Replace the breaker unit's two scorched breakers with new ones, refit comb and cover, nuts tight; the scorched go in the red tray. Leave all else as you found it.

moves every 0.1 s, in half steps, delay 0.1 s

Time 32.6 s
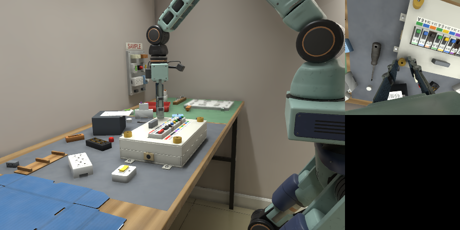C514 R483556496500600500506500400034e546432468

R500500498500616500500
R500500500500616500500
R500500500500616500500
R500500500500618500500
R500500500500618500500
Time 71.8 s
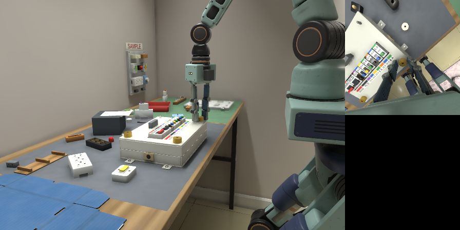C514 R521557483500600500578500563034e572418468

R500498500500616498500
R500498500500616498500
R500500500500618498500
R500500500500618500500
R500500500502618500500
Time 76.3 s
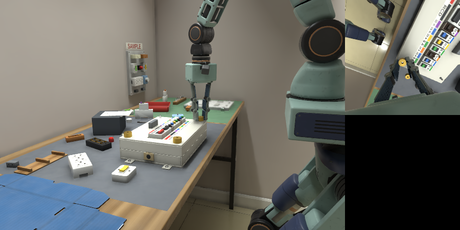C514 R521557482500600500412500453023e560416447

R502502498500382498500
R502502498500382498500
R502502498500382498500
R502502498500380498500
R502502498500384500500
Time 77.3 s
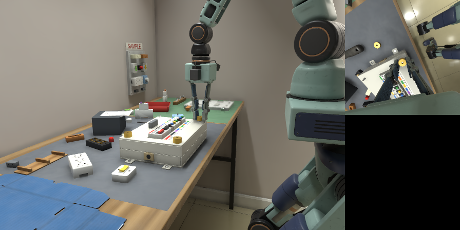C514 R521557482500600500590500457023e568417460

R502502500500380500500
R500502500500384500500
R500502500498384500500
R500502500498386500500
R500500500500406502500e513506518
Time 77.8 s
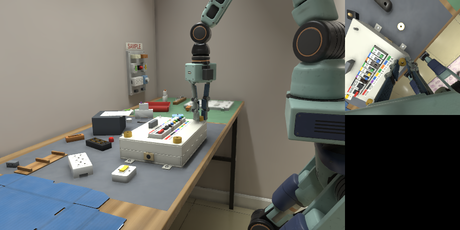C514 R521557483501600500578500562023e572418467

R500500500500430502500
R500498500500460500500e513506516
R500496500
R500494500
R500492500
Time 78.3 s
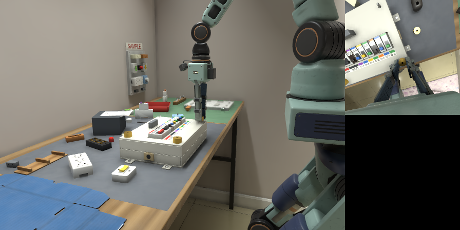C514 R521556483500600500544500590023e576419471

hold
hold
hold
R500496500
R500490500500504500500
R500484502500518500500
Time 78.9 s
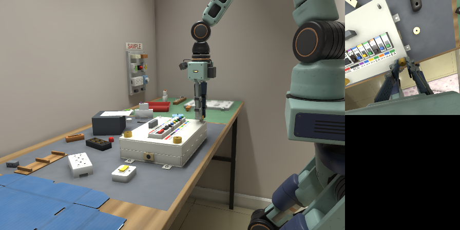C514 R521555483500600500545500589023e576419470

R501480506500536500500
R504480512500560500500
R507482517500580500500
R508488523500594500500
R508494527500602498500
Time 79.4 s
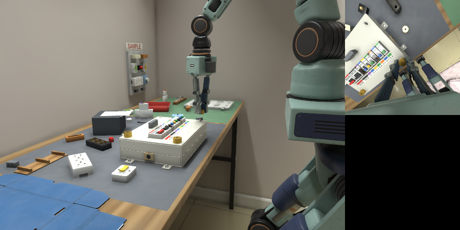C514 R522550485500600500578500563023e578416465

R510500527500602498500
R511500529500604500500
R511500529502604500500
R511502529502606498500
R508508525500604498500
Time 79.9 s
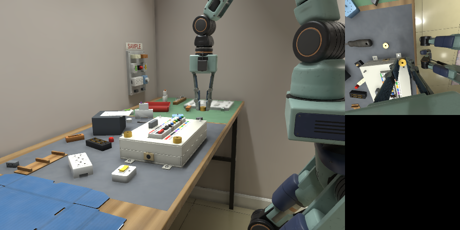C514 R524550492500600500595500470023e576415462

R507514521500604500500
R507520517502604500500
R506522513502602500500
R506526511502602500500
R506526511500602500500
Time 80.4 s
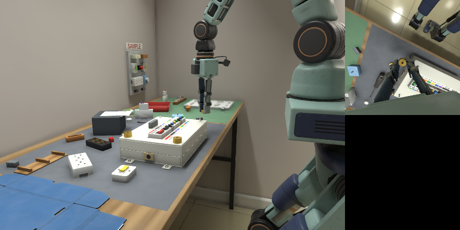C514 R526553497500600500537500407023e570417462

R504526512500602500500
R504528512500602500500
R504534512502590500500
R505538509502570500500
R503544506500548500500
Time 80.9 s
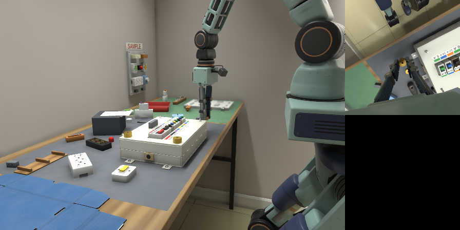C514 R527562501500600500440500420023e561421463

R502548502500524500500
R502544500
R500532500
R500520500500500500500
R500510500
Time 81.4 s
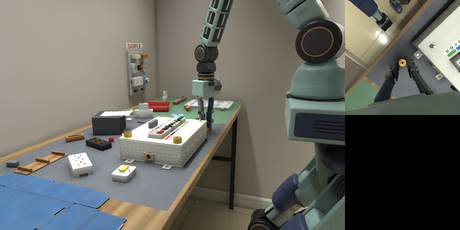C514 R528574501500600500423501436023e554427469

hold
R500502500500500500513
hold
hold
hold
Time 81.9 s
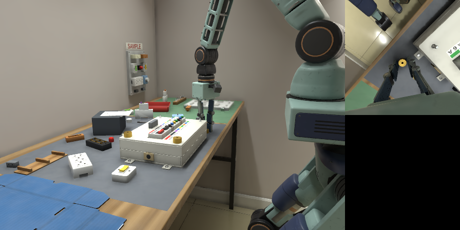C514 R528575501500600500423500436029e553428470

hold
hold
R500492498500502500500
R499480496500506500500
R496458490500518500500
R493438481500534500500e527464453
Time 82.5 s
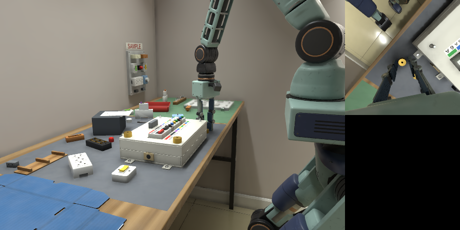C514 R528573501500600500421500438036e554426468

R487422468500554500500
R481416456500570500500
R474430439500580500500
R472450425500584500500
R466474412500586500500
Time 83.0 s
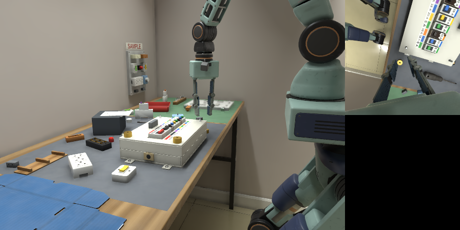C514 R524553491500600500401500488036e562416450

R463492403498586500500
R460500397498586500500
R462502397500588500500
R461500395500588500500
R459502393498588500500
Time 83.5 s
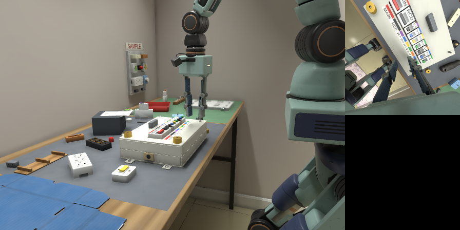C514 R514550464500600501423500563036e563414435

R457502393498588502500
R460502397500586502500
R465500406500578500500
R469500416498570500500
R477502441498552500500e492510451
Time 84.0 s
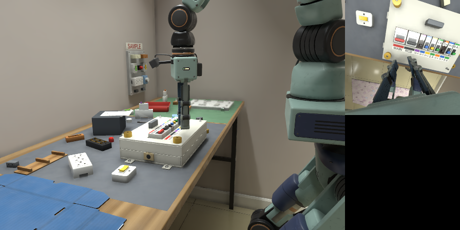C514 R504550436500600501491499600036e560416420

R486500464500532502500e496512448
R493500483500514502500e501508465
Re500504488
R498500502498500500500
hold
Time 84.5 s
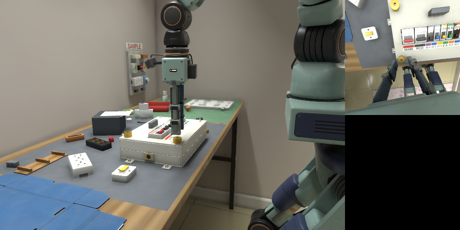C514 R500551426500600501518499598036e559418410

hold
R500502500
R500504498500498500500e496504490
R500508498e494506485
R499512496500498500500e491508483
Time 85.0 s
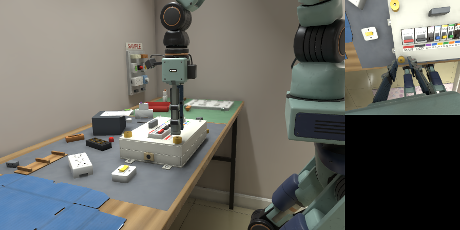C514 R500551426500600500518500598036e559418409

R499518496500496500500e487512484
R500520498e486512486
R500520500e486512486
R500518500e488512486
R500514498e492510487
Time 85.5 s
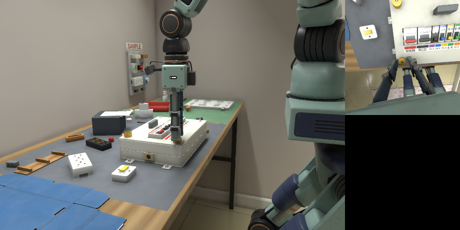C514 R500555425500600500516500599036e556421405

R500506498e496506488
R500502500e499504492
Re500502498
hold
R500500500500498500476
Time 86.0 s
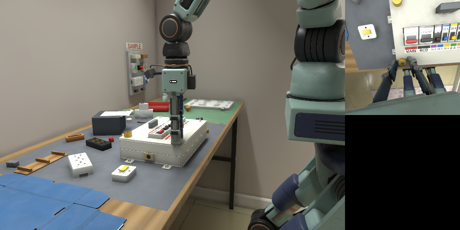C514 R500558425500600500516500599036e554423402

hold
hold
hold
hold
hold
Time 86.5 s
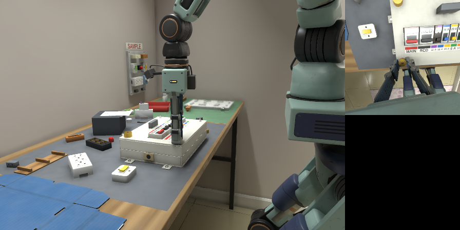C514 R500558425500600500515500599024e554423403

hold
hold
hold
hold
R500500502500470500500
R500500502500438500500
